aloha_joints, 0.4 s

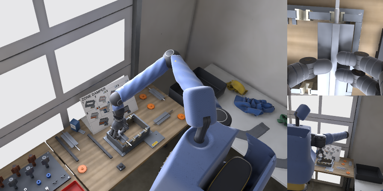R joints 88 35 -113 111 -69 -10 80, 655 -159 103, -1 -2 -100, 9 100 -2, 4, tips 0 -16 159, 15 11 160, -15 11 161. Torso joints 898. Base. Camera -164 689 1736, 42 -55 -72, -76 -64 5
[1.540, 0.616, -1.965, 1.937, -1.211, -0.170, 1.390, 0.03, 0.000, -0.016, 0.159, 0.015, 0.011, 0.160, -0.015, 0.011, 0.161, 0.898, 0.000, 0.000, 0.000]

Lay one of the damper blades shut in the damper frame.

[1.534, 0.623, -1.972, 1.972, -1.195, -0.258, 1.414, 0.00, 0.000, -0.009, 0.155, 0.015, 0.005, 0.158, -0.015, 0.004, 0.157, 0.898, 0.000, 0.000, 0.000]
